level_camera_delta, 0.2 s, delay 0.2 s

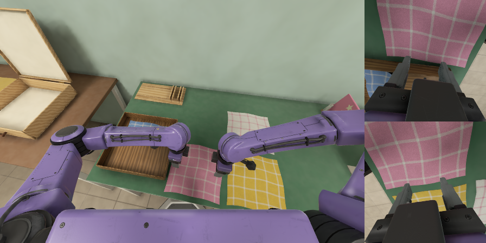R 160 602 177, -1 100 0, 22 0 98, 62. L -20 601 217, -1 100 0, -22 0 -98, 62. Base. Head 0 55. Camera 682, 0 82 57, 100 0 0

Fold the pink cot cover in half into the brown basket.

R500511497 L501511497 B500500500
